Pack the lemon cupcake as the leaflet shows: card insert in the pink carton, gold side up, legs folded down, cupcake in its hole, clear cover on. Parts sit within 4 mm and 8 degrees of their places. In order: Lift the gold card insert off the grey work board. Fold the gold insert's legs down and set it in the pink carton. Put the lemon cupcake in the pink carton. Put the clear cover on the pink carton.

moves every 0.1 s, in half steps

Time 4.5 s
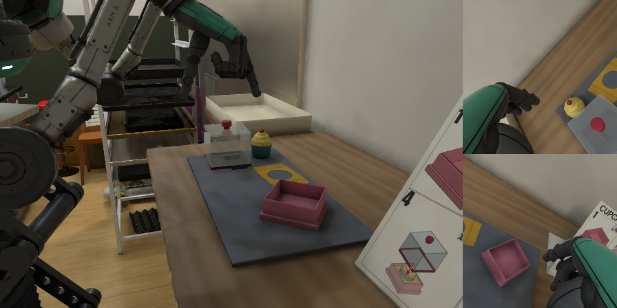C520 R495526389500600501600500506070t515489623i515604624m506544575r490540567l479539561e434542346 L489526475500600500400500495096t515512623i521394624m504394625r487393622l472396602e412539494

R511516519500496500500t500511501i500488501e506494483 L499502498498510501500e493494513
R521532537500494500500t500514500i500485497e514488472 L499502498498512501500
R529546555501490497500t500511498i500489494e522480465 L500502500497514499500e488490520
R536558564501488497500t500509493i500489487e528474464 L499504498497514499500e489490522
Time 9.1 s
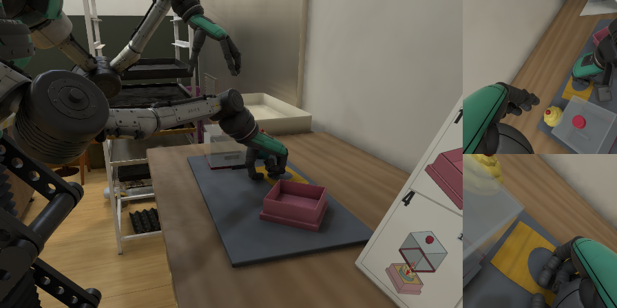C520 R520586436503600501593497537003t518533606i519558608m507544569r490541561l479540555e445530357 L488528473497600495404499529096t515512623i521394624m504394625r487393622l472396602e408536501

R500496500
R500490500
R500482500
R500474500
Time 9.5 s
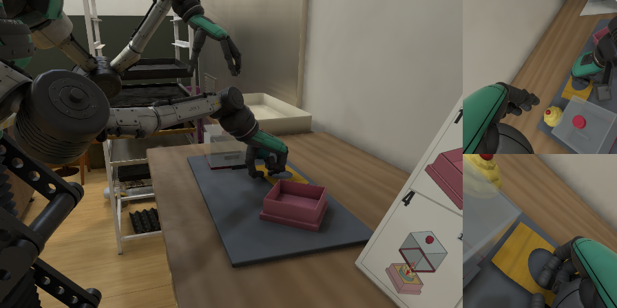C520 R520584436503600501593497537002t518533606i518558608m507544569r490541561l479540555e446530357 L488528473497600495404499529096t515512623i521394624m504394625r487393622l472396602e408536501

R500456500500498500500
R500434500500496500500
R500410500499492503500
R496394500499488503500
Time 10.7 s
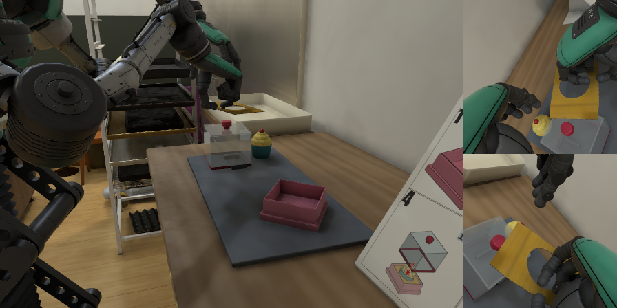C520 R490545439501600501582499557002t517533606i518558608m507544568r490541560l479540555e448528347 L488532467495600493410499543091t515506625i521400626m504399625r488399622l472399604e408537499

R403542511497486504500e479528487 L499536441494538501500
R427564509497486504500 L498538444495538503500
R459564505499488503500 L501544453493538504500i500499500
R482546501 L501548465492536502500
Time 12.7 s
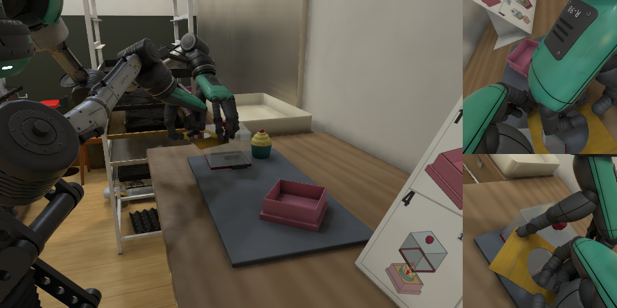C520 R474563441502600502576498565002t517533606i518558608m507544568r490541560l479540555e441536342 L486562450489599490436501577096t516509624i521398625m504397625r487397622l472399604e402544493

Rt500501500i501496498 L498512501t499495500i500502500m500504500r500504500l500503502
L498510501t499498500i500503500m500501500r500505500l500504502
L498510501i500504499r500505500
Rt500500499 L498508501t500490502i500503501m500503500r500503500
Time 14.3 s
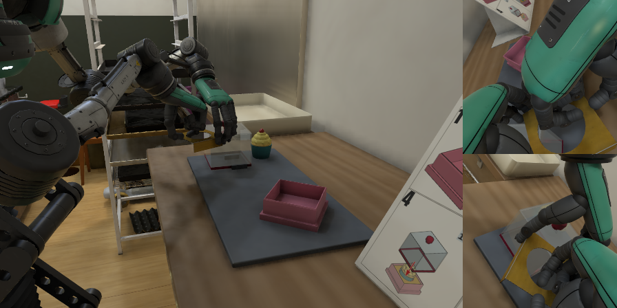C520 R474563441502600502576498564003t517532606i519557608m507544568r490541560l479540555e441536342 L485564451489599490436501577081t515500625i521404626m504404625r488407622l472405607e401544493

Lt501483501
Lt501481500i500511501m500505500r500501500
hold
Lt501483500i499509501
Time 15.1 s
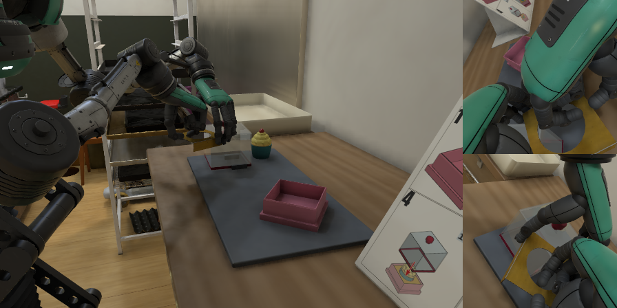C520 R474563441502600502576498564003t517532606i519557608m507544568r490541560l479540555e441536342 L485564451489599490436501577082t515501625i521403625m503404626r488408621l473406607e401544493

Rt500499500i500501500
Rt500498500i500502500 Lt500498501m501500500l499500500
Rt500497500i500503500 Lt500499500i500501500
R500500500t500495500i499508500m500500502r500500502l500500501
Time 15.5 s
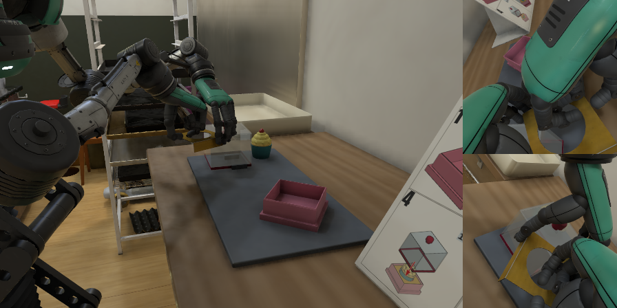C520 R474563441502600502576498565007t517529606i519559608m507544568r490541560l479540555e441536342 L486564451489599490436501577084t515503624i521403625m504403625r488408622l472406608e401544493

Rt499492502i498510500m500500504r500499503l500500502 Lt500495501i500504501m500502500
Rt500496500m500500505 Lt501494501
Rr500499503l500500502 Li500503501r500501500
Rt500501499r500500502 Lt500493501i500505501m500503500l500501500
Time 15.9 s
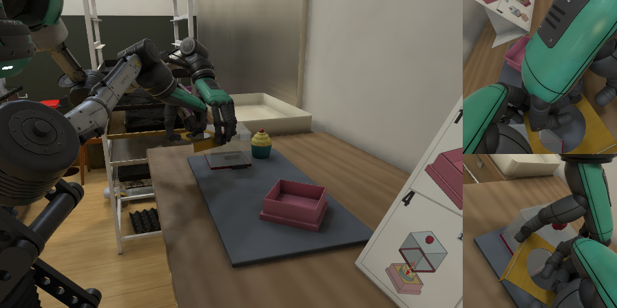C520 R474563441502600502576498565016t517524607i517569608m507543573r490540564l478540558e441536342 L486564451489599490436501577083t516502625i521403626m504404625r488408621l472406608e401544493

R500496500t500498500i500503500m500500501r500500502 Lt500491501i500506501
R495484496i500503499l500500501 Ll499500500
R489468488 Lm500503500
R484458463l501499501 Lt500493500
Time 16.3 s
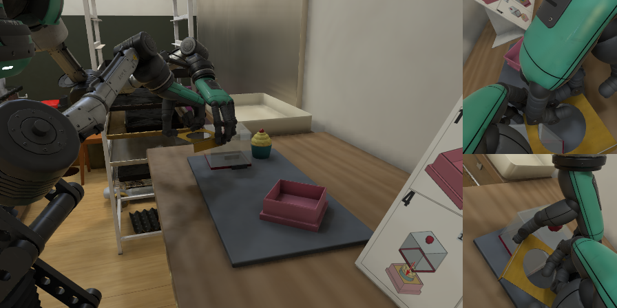C520 R472559439502600502576497565020t517522607i517571607m507543574r490540566l478540559e441536341 L486564451490599490436501577082t516501625i521404626m504404625r488409621l473407608e401544493

R484454435 L498498501
R495462409 L498484501501498502500t500494500i499503500m500502500
R505468394e486482405 L503466496501496502500t500496501m500501500
R511472388e481476396 L515446482502490499500t500497501i500502500e529496491
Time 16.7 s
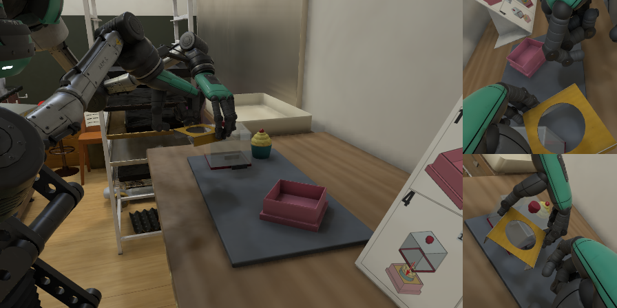C520 R472551420502600502576497565020t517522607i517572607m507543574r490540566l479539559e439534327 L486560450489599490435501576082t515502624i521404625m504404625r488409621l472408608e402544493

R512472387 L529438465503486498500t500498500i500501500l500499500e547496481
R511476386499500503500 L549454445505484497500m500500501e562496467
R513474385 L565476429505484497500t500498500
R513472385 L574492419503484496500
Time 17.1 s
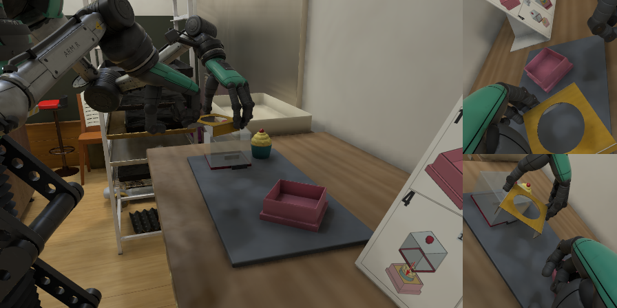C520 R474546397502600502576497565020t517522607i517572607m507543574r490540566l479539559e432528306 L497552438492599492427499568084t515503624i521404625m504403626r488409621l472408608e414543487

R512472387 L576498418503484496500m500501500
R512472387500500500500 L576500418503484496500i500501500m500501499
R511474386 L576498418504484495500
R511474386 L575498417504484495500t500498501e559472446
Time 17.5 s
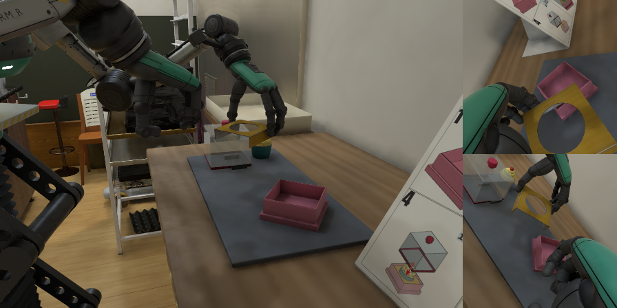C520 R476540374502600502576497565020t517522607i517572607m507543574r490540566l479539559e420514286 L512552422494600494420499559085t515503624i521403625m504403625r488409621l472408608e427539475

R512472387 L575500417504484495500e562456463
R513472392 L576502418502484495500e566442474
R510474400 L573508422502484495500e561436475
R509480422500502500500 L562532435502482495500t500496501i500502501e544454468
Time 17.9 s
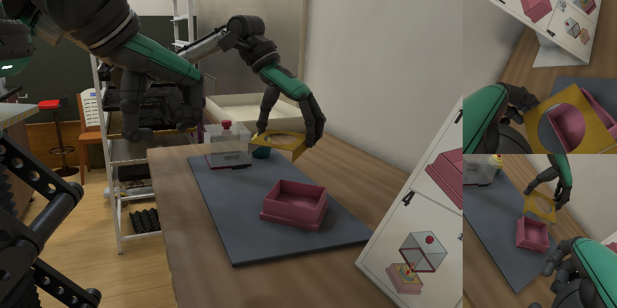C520 R478535353502600502576498565020t517522607i517572607m507543574r490540566l479539559e404489274 L527553405496600496414499550085t515503624i521403625m504403625r488409621l472407608e441528468

R506486446 L546552451503482494500t500494501i500503501m500502500e524478461
R503494473 L526558474503486496500t500493501i500504501
R501496490 L512546489501492497500t501489501i500506501m500503500
L502528499t501486501i500508501m500505500
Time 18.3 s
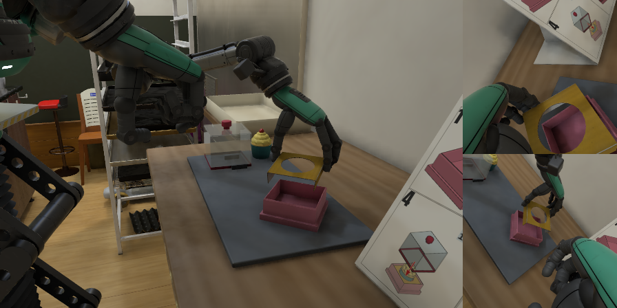C520 R479534348501600502576497565020t517522607i517572607m507543574r490540566l479539559e399478273 L532563400498600497410500543082t515501625i521404626m504404625r488409621l472407608e444525462

hold
R498500501 Lt500491501i500506501m500504501
L500500500t500494500i500504500m500501500
Lt500496500i500503500
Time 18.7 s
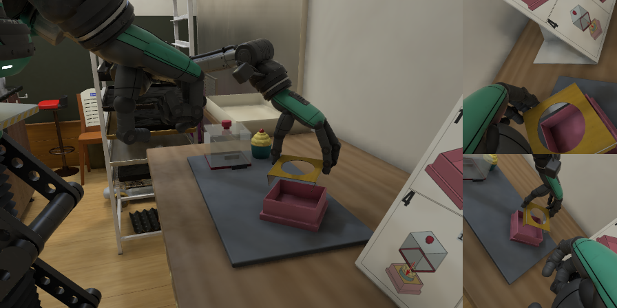C520 R479534348501600502576498565020t517522607i517572607m507543574r490540566l479539559e399478273 L532564400499600497410500543081t515500625i521404625m504405625r488409621l472407608e443526462

Lt500497500
Lt500498500i500502501m500500501
Lt500498500
Lt500498500i500501500
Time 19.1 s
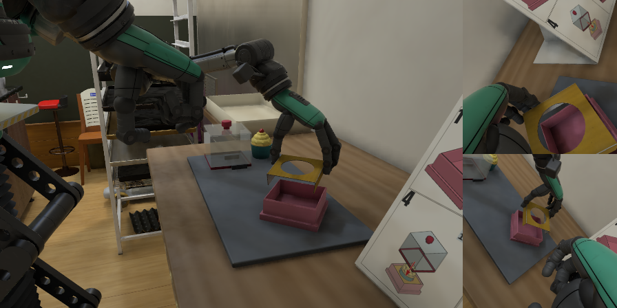C520 R479534348501600502576498565020t517522607i517572607m507543574r490540566l479539559e399478273 L532564400499600497410500543084t515502624i521404626m504404626r488409621l472407608e443526462

Lm500501499
Lt500498500
Lt500498501
hold
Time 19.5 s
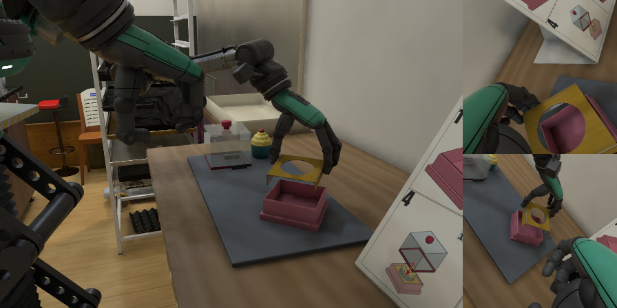C520 R479534348501600502576498565020t517522607i517572607m507543574r490540566l479539559e399478273 L532564400499600497410500543085t515503624i521404625m504404625r488409621l472407608e443526462

hold
hold
hold
L502516499501498502500
L504530495502498503500
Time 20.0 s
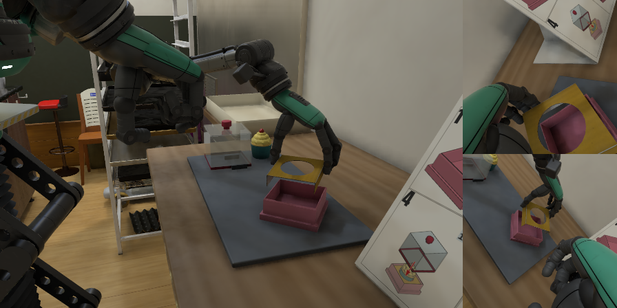C520 R479534348501600502576498565020t517522607i517572607m507543574r490540566l479539559e399478273 L532565400499600497409500542085t515503624i521403625m504404625r488409621l472407608e443526461

L504532495
L502526499
L498524501
L498520501
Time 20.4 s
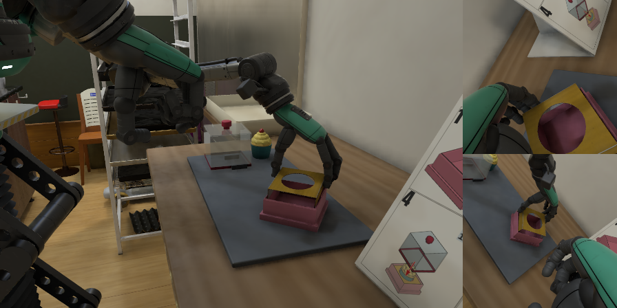C520 R479534348501600502576498565020t517522607i517572607m507543574r490540566l479539559e399478273 L533571400497600498409498542085t515503624i521403625m504404625r488409621l472407608e443527459

L500512500
hold
Lt500499500i500501500m500501500
Lt500501500i500499500m500499500r500499500
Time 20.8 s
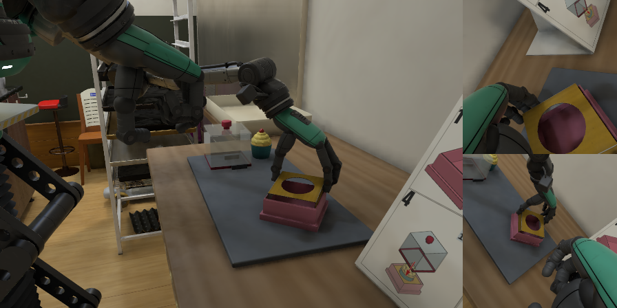C520 R479534348501600502576498565020t517522607i517572607m507543574r490540566l479539559e399478273 L533573400497600498409499542085t515503624i521403625m504404625r488409621l472407608e443527459

Lt500502500i500498500m500498500r500498500l500499499
Lt500502500i500498500m500498500r500497500l500498499
Lt500502500i500497500m500497500r500497500l500497499
Lt500505499i500496500m500494500r500492500l500493497
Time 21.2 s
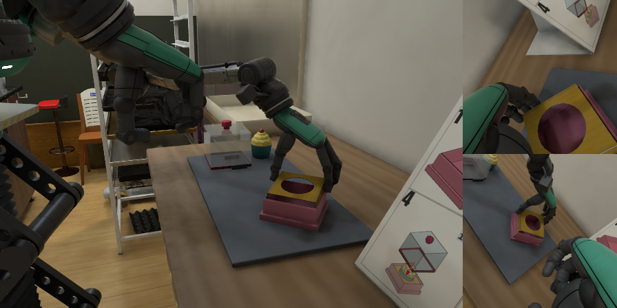C520 R479534348501600502576498565020t517522607i517572607m507543574r490540566l479539559e399478273 L533572400497600498409499542090t515506624i521401625m504401625r488406622l472405607e443527459

Lt500505499i500496500m500494500r500491500l500490495
Li500496499r500492500l500493496
Li500498500r500495500
hold
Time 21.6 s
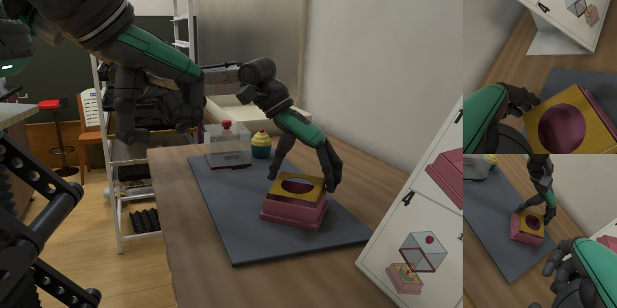C520 R479534348501600502576498565020t517522607i517572607m507543574r490540566l479539559e399478273 L533572400497600498409499542096t515511623i521395624m504395625r488396622l472397603e443527459

hold
Ll500501501
hold
Ll500501500
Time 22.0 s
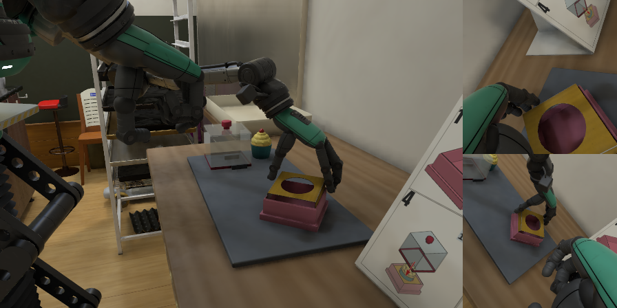C520 R479534348501600502576498565020t517522607i517572607m507543574r490540566l479539559e399478273 L533572400497600498409499542096t515511623i521395625m504395625r488395622l472397603e443527459

hold
hold
hold
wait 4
L500490500
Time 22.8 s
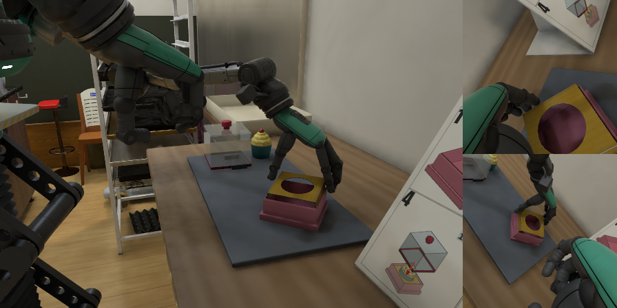C520 R479534348501600502576498565020t517522607i517572607m507543574r490540566l479539559e399478273 L533572400497600498409499542096t515511623i521395625m504395625r488395622l473400605e443527459

L500480500
L500472500
L497474499t500493501i500505501m500504500r500503500l499504502
L497482495t500488501i500511501m500510500r500508500l499508504
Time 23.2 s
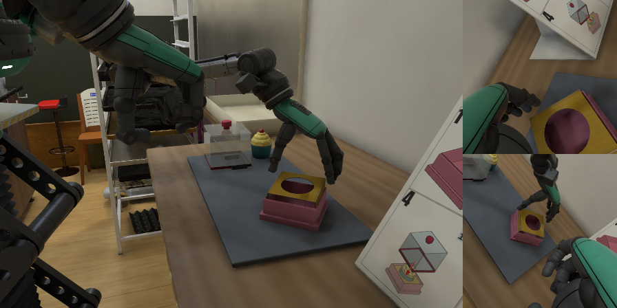C520 R479534348501600502576498565020t517522607i517572607m507543574r490540566l479539559e399478273 L533568400498600498409499542094t515507624i521399625m504398625r488397622l473403606e443526460

L496492493t500485501i500513501m500513501r500512500l500512504
L494498490502502499500t500488500i500511500m500513501r500512500l500506502
L494498490t500495500i500510500m500512500r500512500l500504501
L493498488502500499500t500494500i500503500m500505500r500505500l500502500
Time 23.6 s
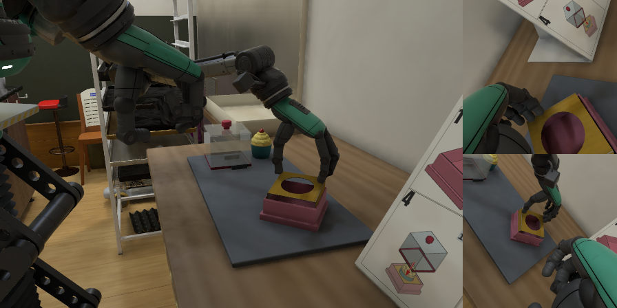C520 R479534348501600502576498565020t517522607i517572607m507543574r490540566l479539559e399478273 L532567398498600499410499543065t515494624i521414626m504414625r488412622l473412609e443526459

L493498488i500503500m500504500r500505500
L491500489501500497500t500497500i500500499m500501500r500503500
L492500491t500494500i500503500m500502500
L493500492t500501500i500499500
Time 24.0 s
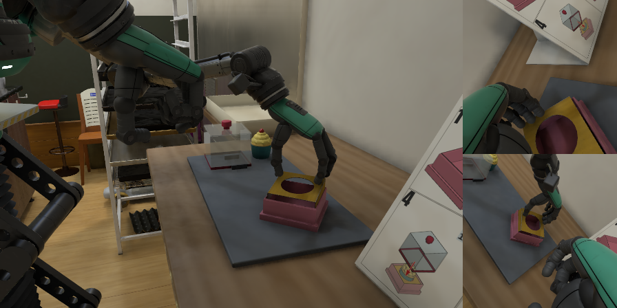C520 R479534348501600502576498565020t517522607i517572607m507543574r490540566l479539559e399478273 L530567395499600499409500542057t515488625i521416626m504416626r488416622l473414609e443527459

L494498490502500499500t500501500i500501500
L493498488
L494500490
L495512496
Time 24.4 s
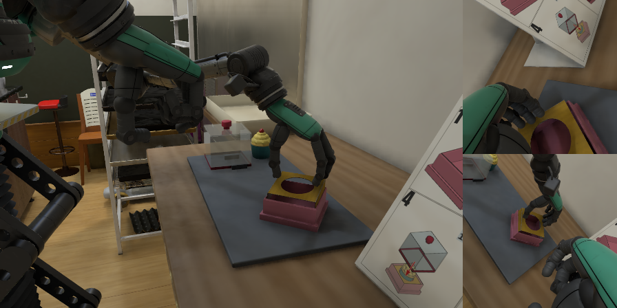C520 R479534348501600502576498565020t517522607i517572607m507543574r490540566l479539559e399478273 L529567393500600500409500542058t515490625i521416625m504417626r488416622l473414609e442527458

L497524499
L498528501
L500526500
L500524500
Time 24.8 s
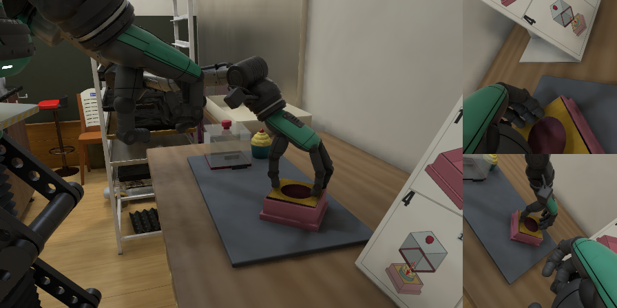C520 R479534348501600502576498565020t517522607i517572607m507543574r490540566l479539559e399478273 L529572393500600500409500543058t515490625i521416625m504417626r488416622l473414609e441529457

L500522500
L500512500
hold
Lm500499500
hold
L500500500
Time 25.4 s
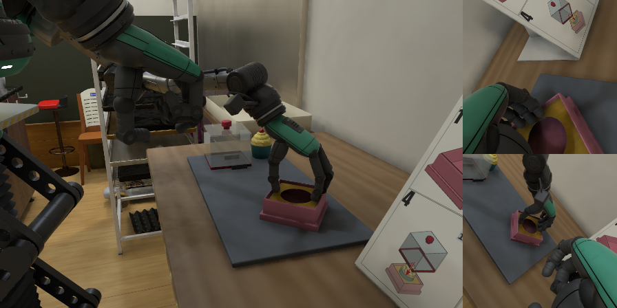C520 R479534348501600502576498565020t517522607i517572607m507543574r490540566l479539559e399478273 L529574393500600500410500543058t515490625i521416625m504417625r488416622l473414609e441529457

L498486501500502500500
L498468505500506500500t500503500i500498500m500495501r500497500l500497500
L496448530500514500500t500508500i500492500m500491500r500492500l500496499
L492442559500522500500i500493500m500493500r500493500l500497499
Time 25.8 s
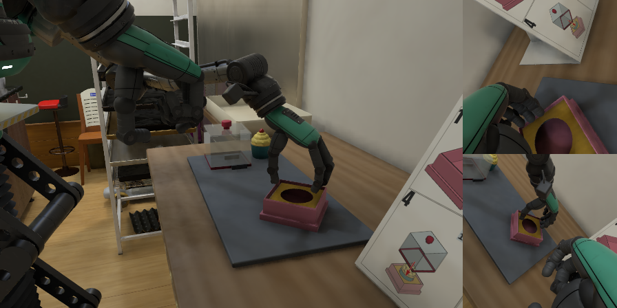C520 R479534348501600502576498565020t517522607i517572607m507543574r490540566l479539559e399478273 L529569395500600500412500547065t515493625i521413625m504412626r488412622l473411609e441529460

L488452589500526500500l500497499
L486470606501528502500l499496499
L485480616501528502500e480494587
L485482616499528503500l500499500e478490583
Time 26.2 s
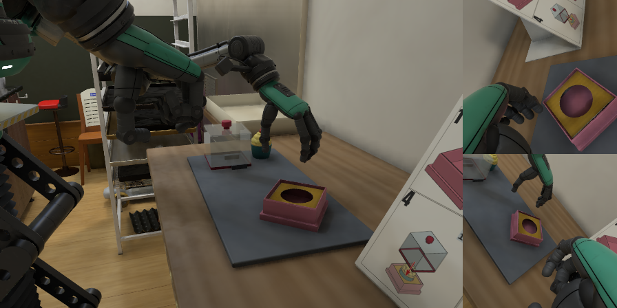C520 R479534348501600502576498565020t517522607i517572607m507543574r490540566l479539559e399478273 L526561415501600500422500562074t515498625i521409625m504409625r488408622l472407608e439528476

L485482616498526501500e477488577
L485482616500526500500
L484482619501528502500
L483482617499528503500
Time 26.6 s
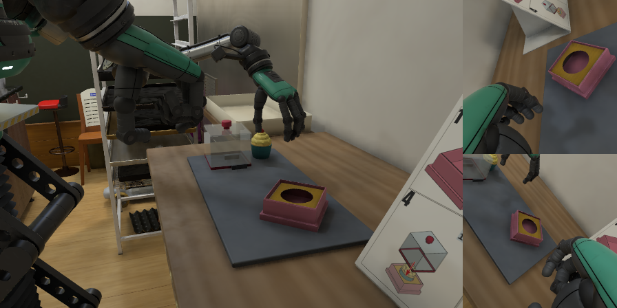C520 R479534348501600502576498565020t517522607i517572607m507543574r490540566l479539559e399478273 L523558439501600500435500576074t515498624i521409625m504409625r488408622l473407608e434525490

L484482619499526503500
L485484616500526500500
L486490609500528500500
L488502596500528500500
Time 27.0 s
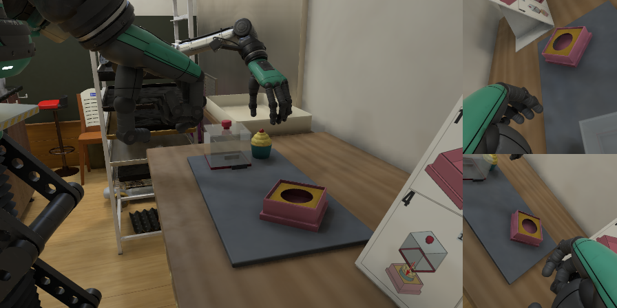C520 R479534348501600502576498565020t517522607i517572607m507543574r490540566l479539559e399478273 L520555462501600500451500587074t515498624i521409625m504409625r488408622l473407608e430521499

L492520564501520502500
L496532530501514502500
L499524507
hold
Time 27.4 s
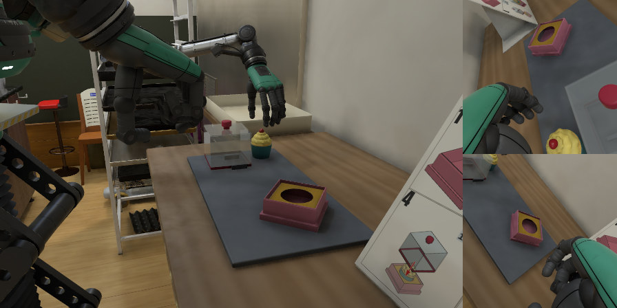C520 R479534348501600502576498565020t517522607i517572607m507543574r490540566l479539559e399478273 L519560471500600500461500592074t515498624i521409625m504409625r488408622l473407608e431520499

L500500500
hold
L498504501
L500518500
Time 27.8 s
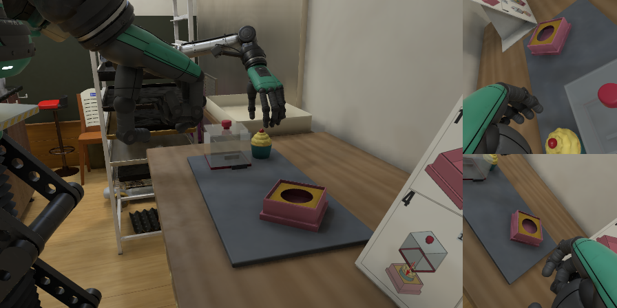C520 R479534348501600502576498565020t517522607i517572607m507543574r490540566l479539559e399478273 L519560471500600500461500592074t515498624i521409625m504409625r488408622l473407608e431520499

L500536500
L502556499
L501568502t500498500i500502500m500502500r500502500l500502501
L501562502t500497500m500501500
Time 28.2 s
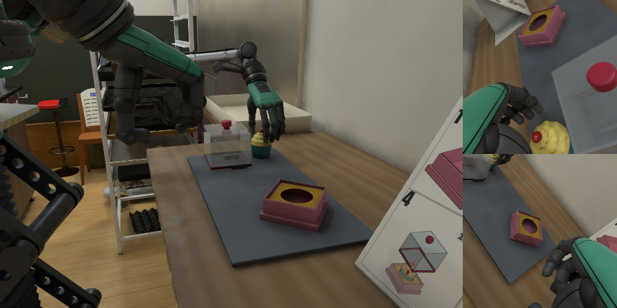C520 R479534348501600502576498565020t517522607i517572607m507543574r490540566l479539559e399478273 L519572471500600500461500592072t515497624i521410625m504410625r488409622l473408608e430523497

L500544500t500492500i500505500m500502500r500502500
L500522500t500499500i500501500m500501500
Lm500501500
hold
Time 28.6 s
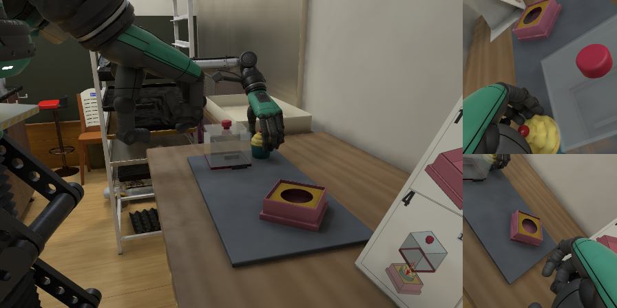C520 R479534348501600502576498565020t517522607i517572607m507543574r490540566l479539559e399478273 L519577471500600500461500592068t515495625i521412625m504411625r488410622l473409608e430524496

L500498500t500498500i500503500m500503500r500502500l500503501
Lt500491500i500509500m500508500r500508500l500508501
Lt500489500i500512500m500512500r500512500l500512500
Lt500489500i500511500m500512500r500512500l500510499
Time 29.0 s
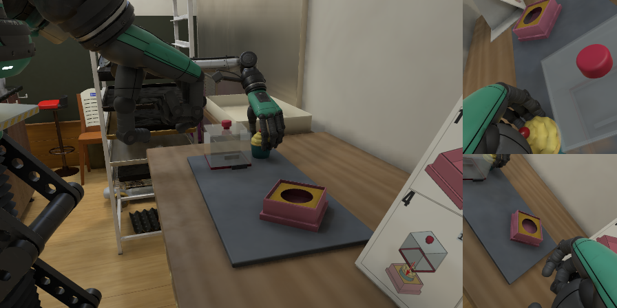C520 R479534348501600502576498565020t517522607i517572607m507543574r490540566l479539559e399478273 L519577471500600500461500592053t515488625i521421625m504420626r488420622l473420609e430524496

Lt500499500i500501500m500499500r500505500l500503499
Lt500494499i500500499m500498499
Lt500492499i500501499
Li499503500m500501500
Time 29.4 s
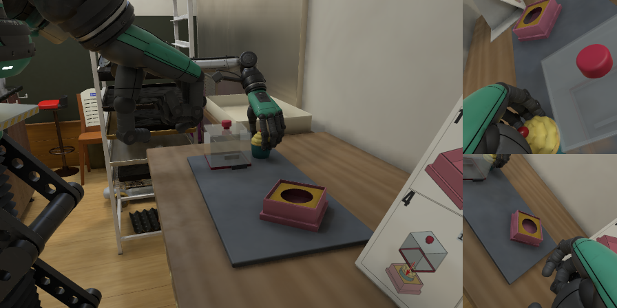C520 R479534348501600502576498565020t517522607i517572607m507543574r490540566l479539559e399478273 L519577471500600500461500592051t515485624i521420625m504418625r488423622l473421609e430524496

Lt501493500i499507500m500505500r500503500l500503500
hold
Lt501493499i500507499m500505499r500503500l500503500
L500496500t500491499r500502500
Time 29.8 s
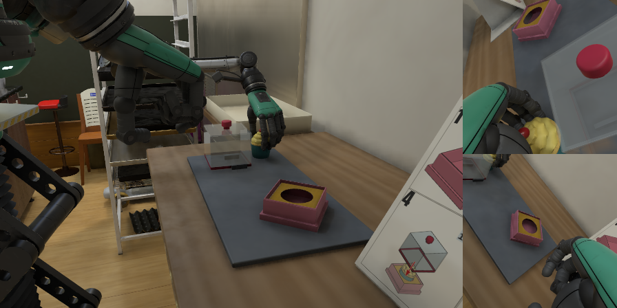C520 R479534348501600502576498565020t517522607i517572607m507543574r490540566l479539559e399478273 L519577471500600500461500592049t515485624i521422625m504421625r488426622l473424609e430524496

L500484500l499502500
L501466497500496500500i500505500
L501442486500488500500
L503428469500480500500
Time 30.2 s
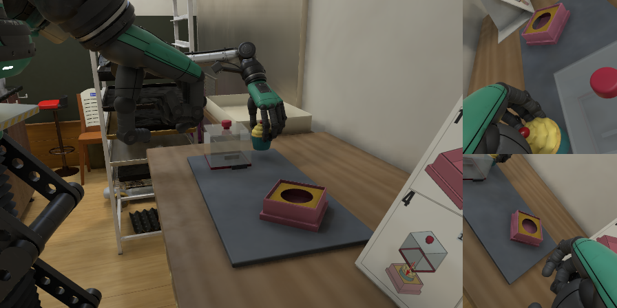C520 R479534348501600502576498565020t517522607i517572607m507543574r490540566l479539559e399478273 L520568469500600500456500590047t515484624i521423625m504421625r488427622l472426609e429524497

L505436440500476500500
L510454416500474500500
L511474397500474500500
L514484394500476500500t500492499i500506499m500504500r500501500
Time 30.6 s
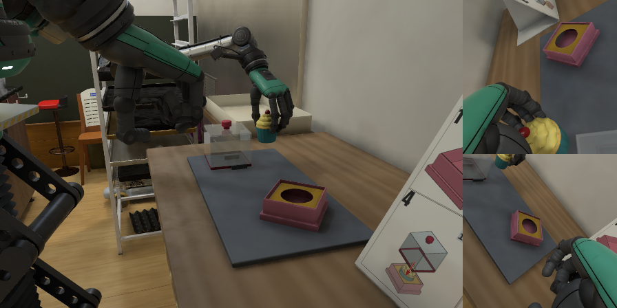C520 R479534348501600502576498565020t517522607i517572607m507543574r490540566l479539559e399478273 L522560452500600500440500580047t515484624i521423625m504422625r488427622l472426609e430525496

L513492392500478500500
L514490391499478498500e525504458
L513490392499476498500
L514490394499476498500
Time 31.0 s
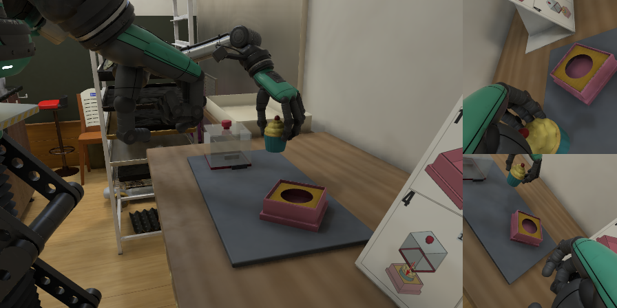C520 R479534348501600502576498565020t517522607i517572607m507543574r490540566l479539559e399478273 L524558430500600500428500569046t515484624i521424625m504423625r488428622l472426609e435526487

L514492394500476500500
L514490394500476500500
L513490392500478500500
L512492395499478498500
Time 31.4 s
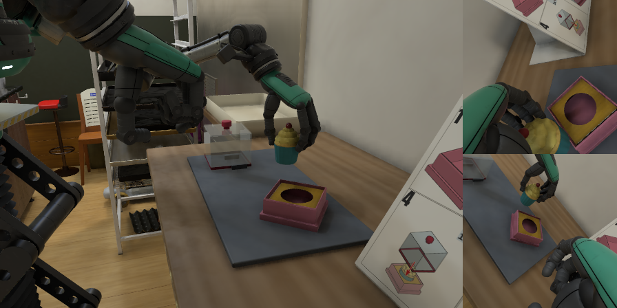C520 R479534348501600502576498565020t517522607i517572607m507543574r490540566l479539559e399478273 L527556408499600500418499557045t515484624i521424625m504423625r488428622l472426609e441526473

L511502402499476498500
L510514416499476498500
L507526448500482500500
L502530478502490499500
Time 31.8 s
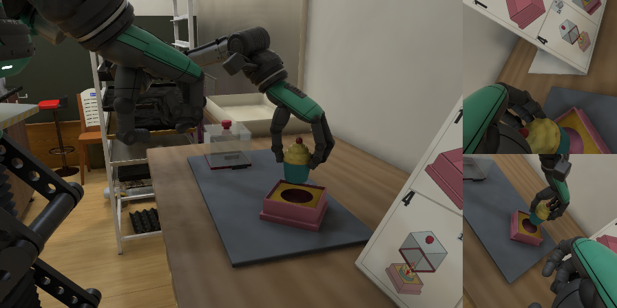C520 R479534348501600502576498565020t517522607i517572607m507543574r490540566l479539559e399478273 L529560393499600500410499544045t515483624i521424625m504423625r488428622l472426609e444525459

L501522497502494499500
L500508500499498498500
hold
L498500501
